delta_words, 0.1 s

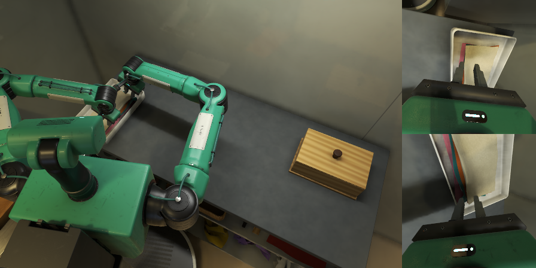R -339 1046 911, -31 94 18, -81 -35 46, 24. L -424 1051 761, -29 94 17, -82 -34 47, 24. Base. Camera 1132, -1 84 55, 100 1 0

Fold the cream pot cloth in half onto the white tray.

R right 14 up 19 near 7 tipnear 1 tipright 1 open 6 L right 14 up 20 near 7 tipnear 1 tipright 1 open 6 B500500500
